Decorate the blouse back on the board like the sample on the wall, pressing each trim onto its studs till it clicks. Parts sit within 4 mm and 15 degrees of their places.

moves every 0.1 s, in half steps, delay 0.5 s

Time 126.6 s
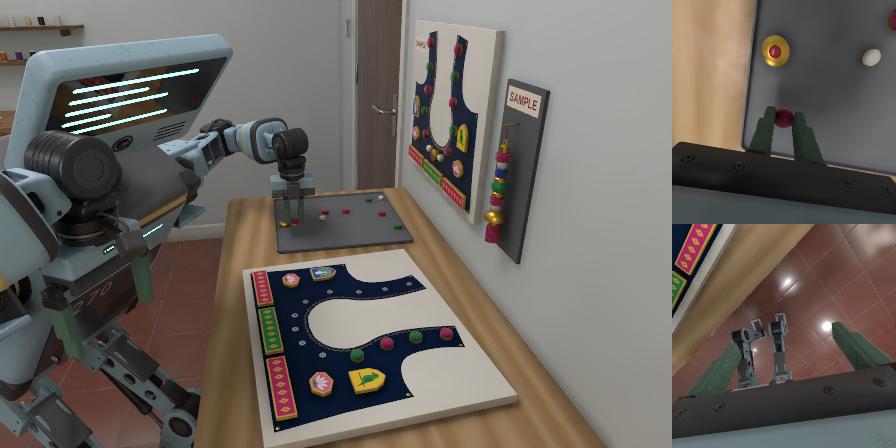C526 R426596374499600500463500407110e385568316 L470634536501600500599500514021e420593590

L518500399
L519500397e597500423
L518500399e586496417
L516500398e578496411
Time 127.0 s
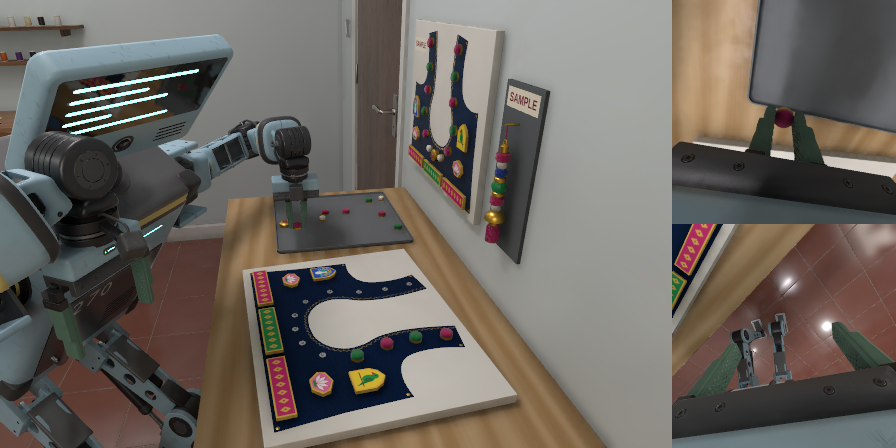C526 R426596374499600500463500407110e385568316 L473631517500600500599500514021e439593584

L516500398500500500500e571498408
L517500401e561500406
L518500399e552496400
L518500399e543496401
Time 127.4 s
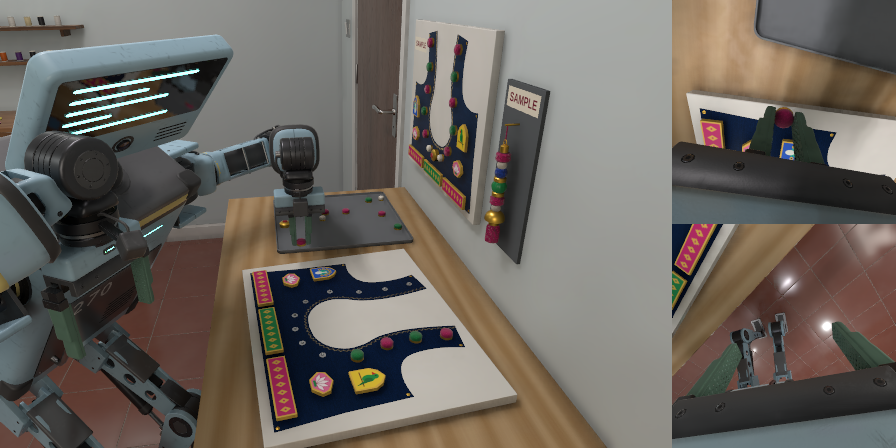C526 R426596374499600500463500407110e385568316 L478632492500600500599500514021e467593564

L518500399e535496400
L518500399e527496403
L516500398e520492400
L516500398
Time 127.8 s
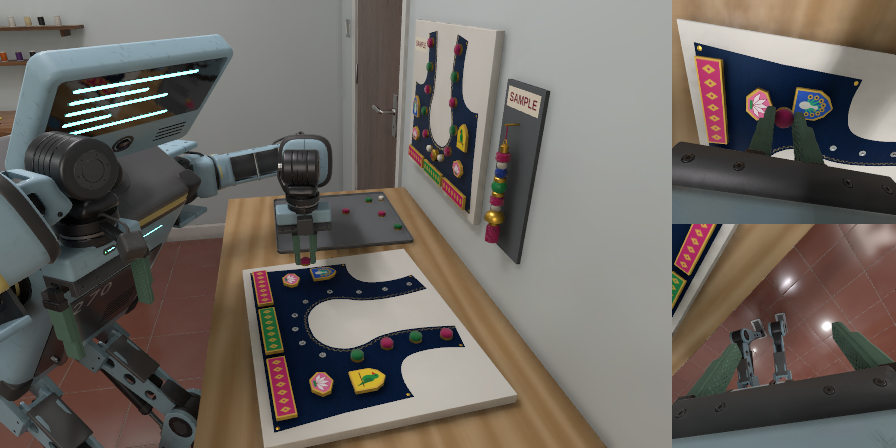C526 R426596374499600500463500407110e385568316 L481631472500600500599500514021e478593547

L518500399
L518500404
L517498412
L513498421
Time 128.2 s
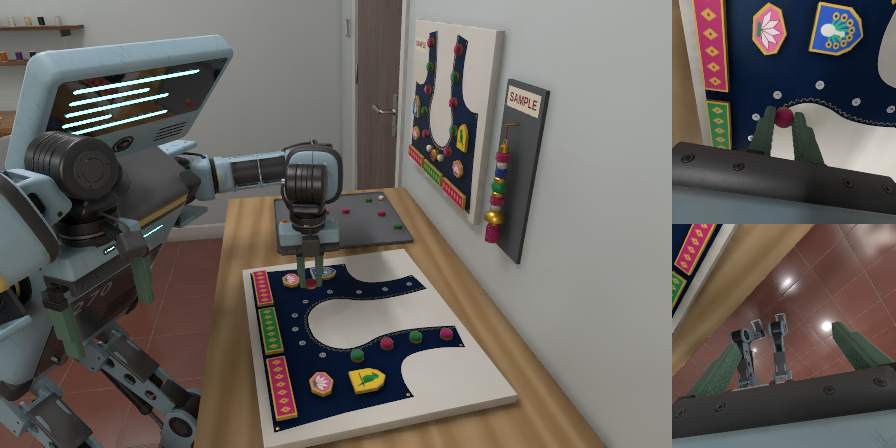C526 R426596374499600500463500407110e385568316 L485631447499600500599501514021e487591520

L512500440
L508500460
L504500480
hold
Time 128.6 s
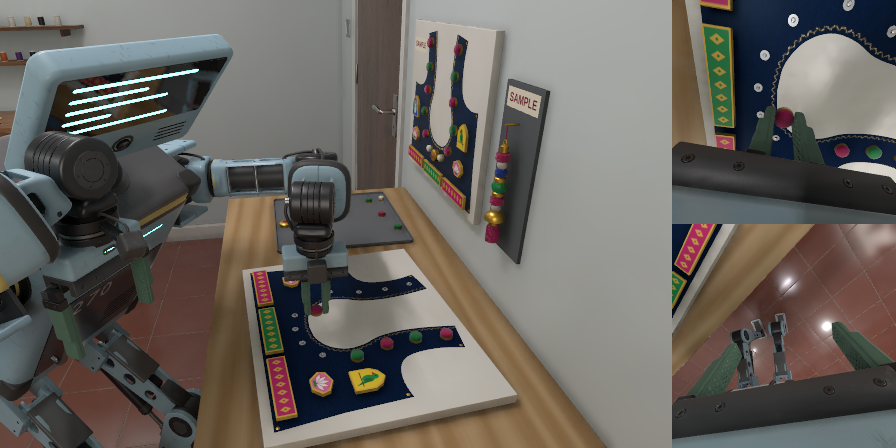C526 R426596374499600500463500407110e385568316 L488632427499600500599501514021e488590503

hold
L501526503
L500548504
L501546503
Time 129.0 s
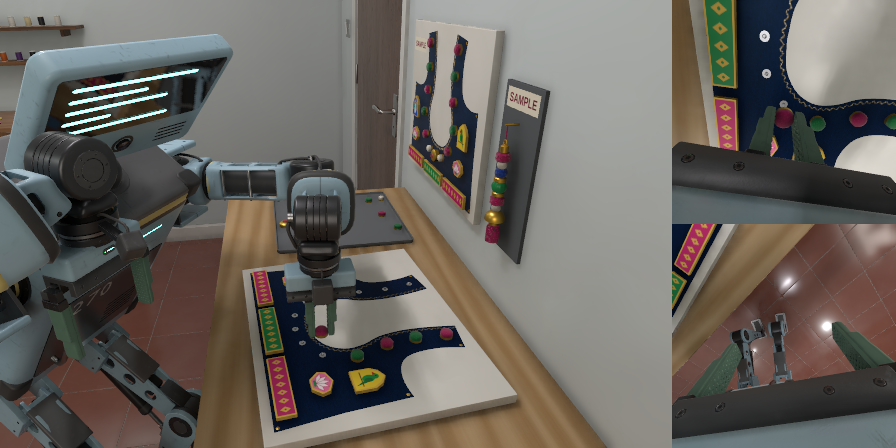C526 R426596374499600500463500407110e385568316 L490631412500600500599500514021e486589488

L502530501
L502522501
L499518502
L499522502
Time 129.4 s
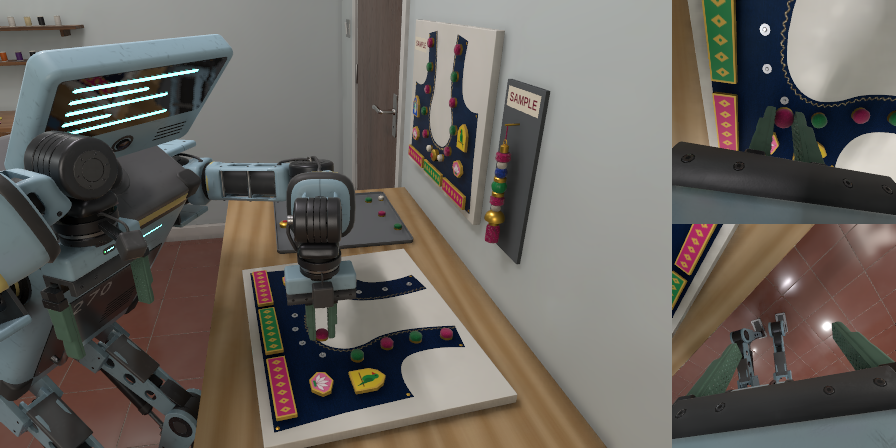C526 R426596374499600500463500407110e385568315 L490635413500600500599500514021e486592489

L502528501
L503530499
hold
L503516499
